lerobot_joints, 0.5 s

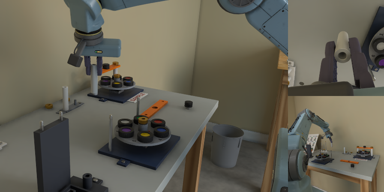R joints -41 51 -30 59 -22 86 58, 666 239 175, 16 -31 -94, -89 -46 0, 17. Torso joints 506. Base. Camera 224 867 367, 39 -86 -32, -90 -43 5
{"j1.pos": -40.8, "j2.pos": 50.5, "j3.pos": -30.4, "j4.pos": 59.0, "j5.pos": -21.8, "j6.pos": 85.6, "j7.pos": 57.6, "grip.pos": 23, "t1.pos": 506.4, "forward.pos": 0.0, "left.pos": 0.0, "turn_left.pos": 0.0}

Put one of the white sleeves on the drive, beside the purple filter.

{"j1.pos": -52.6, "j2.pos": 51.2, "j3.pos": -38.1, "j4.pos": 60.9, "j5.pos": -20.7, "j6.pos": 103.5, "j7.pos": 86.9, "grip.pos": 13, "t1.pos": 506.4, "forward.pos": -0.1, "left.pos": 0.0, "turn_left.pos": 0.0}
